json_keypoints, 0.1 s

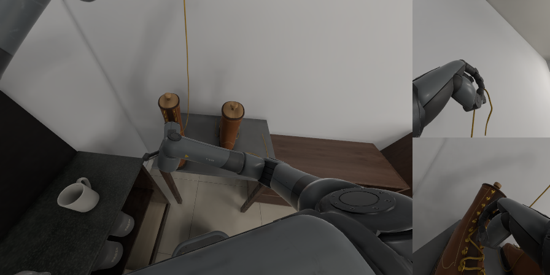R 597 18 146, 62 -6 -78, 76 -19 62, 0, tips 17 39 108, 24 51 109, 6 44 65, -13 42 58. L 578 -107 701, -6 -98 -18, -51 19 -84, 0, tips 17 -40 108, 24 -50 109, 6 -45 65, -13 -42 58. Base. Camera 125 -20 631, 62 -17 -76, -27 -96 0
{"right": {"points": [522.3, 26.0, 239.1, 589.5, 20.2, 139.4, 604.6, 16.3, 151.8], "thumb": [17.4, 38.8, 107.6], "index": [24.3, 51.2, 109.3], "middle": [5.6, 44.3, 65.1], "ring": [-13.5, 42.1, 58.0]}, "left": {"points": [585.6, 10.4, 722.8, 572.8, -105.4, 692.3, 583.1, -109.2, 709.1], "thumb": [17.2, -39.8, 107.9], "index": [24.2, -50.2, 109.1], "middle": [5.6, -44.9, 65.0], "ring": [-13.4, -41.9, 58.2]}, "base": [0.0, 0.0, 0.000]}

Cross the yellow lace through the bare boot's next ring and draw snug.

{"right": {"points": [521.6, 20.8, 234.7, 588.7, 14.9, 134.9, 603.9, 11.0, 147.4], "thumb": [18.3, 43.4, 105.4], "index": [24.3, 45.9, 106.1], "middle": [5.6, 44.3, 65.0], "ring": [-13.3, 42.1, 58.0]}, "left": {"points": [585.8, 10.1, 730.6, 573.0, -105.7, 700.2, 583.2, -109.5, 716.9], "thumb": [18.0, -44.7, 105.6], "index": [24.3, -46.2, 106.8], "middle": [5.6, -44.9, 64.9], "ring": [-13.3, -41.9, 58.1]}}
